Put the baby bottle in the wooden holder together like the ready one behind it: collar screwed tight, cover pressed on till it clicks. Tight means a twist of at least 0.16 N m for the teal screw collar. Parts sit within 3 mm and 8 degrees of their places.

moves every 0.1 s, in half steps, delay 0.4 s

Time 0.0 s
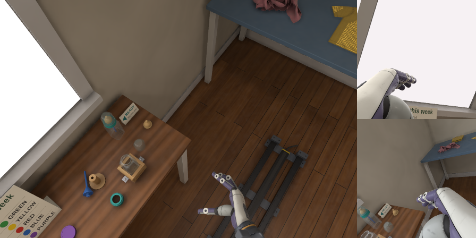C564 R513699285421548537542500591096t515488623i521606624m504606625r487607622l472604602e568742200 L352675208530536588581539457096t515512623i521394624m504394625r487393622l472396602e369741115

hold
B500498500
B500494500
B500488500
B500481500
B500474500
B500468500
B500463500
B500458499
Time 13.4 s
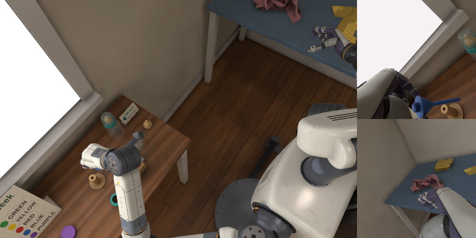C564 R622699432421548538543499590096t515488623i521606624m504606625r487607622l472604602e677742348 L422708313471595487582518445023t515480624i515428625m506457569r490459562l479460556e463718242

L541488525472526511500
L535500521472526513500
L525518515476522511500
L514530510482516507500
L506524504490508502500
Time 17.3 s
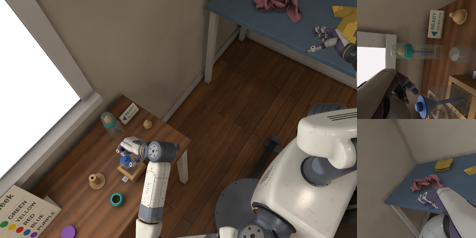C564 R622699432421548538543499590096t515488623i521606624m504606625r487607622l472604602e677742347 L438731324443576467550500414033t515487624i515420625m506457573r490460565l479460558e465723243

L539556585502534496500
L539558583502532494500
L539558583502532494500
L539558583502532496500
L539560583502534496500
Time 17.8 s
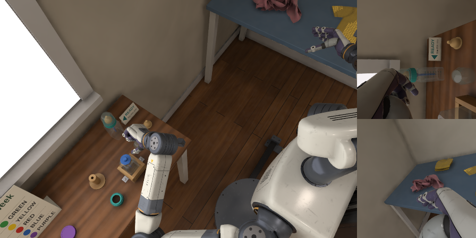C564 R623699432421548538543500590096t515488623i521606624m504606625r487607622l472604602e677742347 L445728338440577481528499404030t515485624i515423626m506457574r490460566l478461559e465722251

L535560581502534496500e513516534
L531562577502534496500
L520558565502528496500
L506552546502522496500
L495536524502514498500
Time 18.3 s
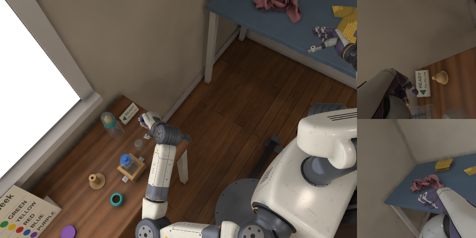C564 R622699432421548538543499590096t515488623i521606624m504606625r487607622l472604602e677742348 L454742359440580499501499400030t515485624i515423626m506457574r490459566l478461559e469729260

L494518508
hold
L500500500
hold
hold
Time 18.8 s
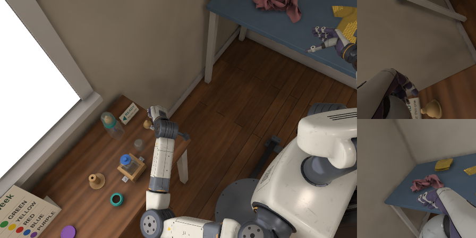C564 R622699432421548538543500590096t515488623i521606624m504606625r487607622l472604602e677742347 L458755374444582512480500402030t515485624i515423626m506457574r490459566l478461559e471732266

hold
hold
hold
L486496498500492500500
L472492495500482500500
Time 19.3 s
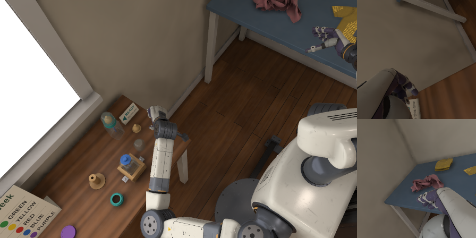C564 R622699432421548538543500590096t515488623i521606624m504606625r487607622l472604602e677742347 L458756374444582513479500402030t515485624i515423626m506457574r490459566l478461559e471732265

L456488494500470500500
L448488494500464500500
L444492494500462500500
L446498492498462500500
L454508492498468500500
